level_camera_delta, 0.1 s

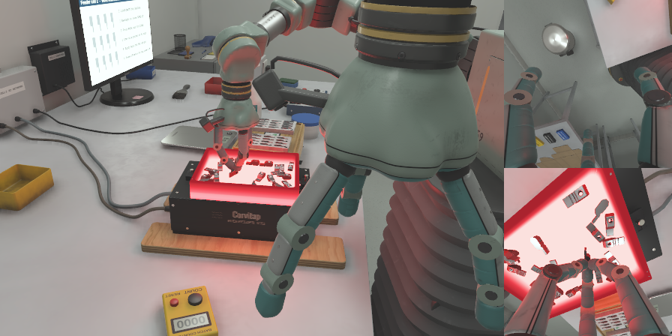R -26 375 774, 0 100 0, -39 0 92, 0, tips 0 -8 146, 7 5 147, -6 2 146. L 90 191 232, 0 100 0, 5 0 100, 142, tips 0 82 147, 71 -41 147, -71 -41 147. Base. Camera 517, 1 45 89, 100 -2 0

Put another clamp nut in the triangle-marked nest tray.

R500495499t500511494i485490490m514493491 L500500500500500500500 B500500500
